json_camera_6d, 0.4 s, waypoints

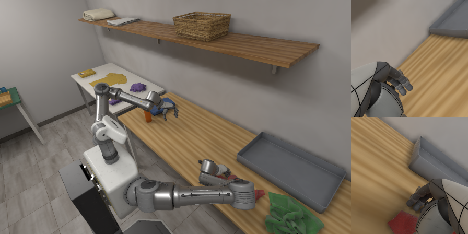R 298 403 1294, 12 80 59, 86 -38 35, 77, tips 11 4 134, 25 97 136, 6 97 135, -12 98 131. L -34 4 1463, 9 81 58, -90 32 -30, 69, tips 12 -8 134, 25 -93 135, 7 -93 135, -12 -94 131. Base. Camera 1131, -9 -81 -58
{"right": {"position": [0.298, 0.403, 1.294], "rotation": [-0.505, -0.463, 0.728, 0.855, -0.384, 0.348], "gripper": 0.077, "thumb": [0.011, 0.004, 0.134], "index": [0.025, 0.097, 0.136], "middle": [0.006, 0.097, 0.135], "ring": [-0.012, 0.098, 0.131]}, "left": {"position": [-0.034, 0.004, 1.463], "rotation": [0.427, 0.494, -0.758, -0.899, 0.320, -0.298], "gripper": 0.069, "thumb": [0.012, -0.008, 0.134], "index": [0.025, -0.093, 0.135], "middle": [0.007, -0.093, 0.135], "ring": [-0.012, -0.094, 0.131]}, "base": [0.000, 0.000, 0.000]}

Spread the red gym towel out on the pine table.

{"right": {"position": [0.299, 0.412, 1.300], "rotation": [-0.504, -0.464, 0.728, 0.856, -0.385, 0.347], "gripper": 0.077, "thumb": [0.011, 0.004, 0.134], "index": [0.025, 0.097, 0.136], "middle": [0.006, 0.097, 0.135], "ring": [-0.012, 0.098, 0.131]}, "left": {"position": [-0.034, 0.004, 1.463], "rotation": [0.427, 0.494, -0.758, -0.899, 0.320, -0.298], "gripper": 0.069, "thumb": [0.012, -0.008, 0.134], "index": [0.025, -0.093, 0.135], "middle": [0.007, -0.094, 0.135], "ring": [-0.012, -0.093, 0.131]}, "base": [0.000, 0.000, 0.000]}
